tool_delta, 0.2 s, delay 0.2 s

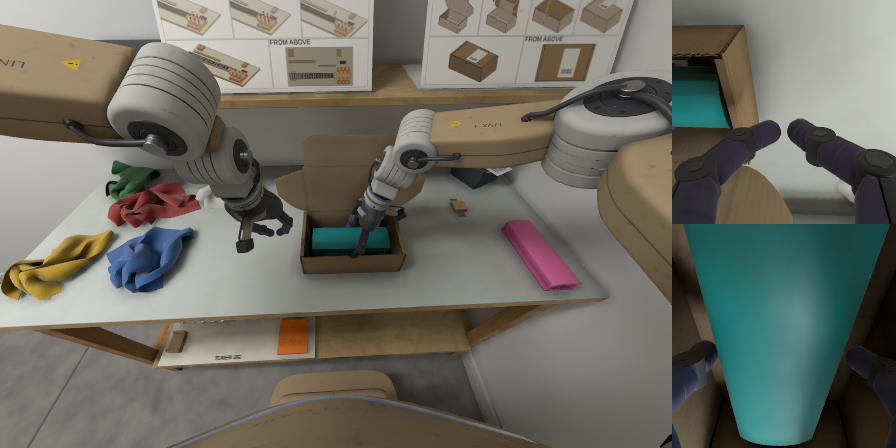R 39 472 351, -32 95 -2, 3 -1 -100, 87, tips 0 -53 146, 0 51 147. L -133 376 305, 6 96 28, -100 7 -4, 4, tips 0 11 146, 0 -10 147. Base. Head -3 49. Camera 1313, 0 76 66, 100 0 0

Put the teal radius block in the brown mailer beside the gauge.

R500500500500500500501t500499500i500500500 L500500500500500500501t500501499i500500500 B500500500
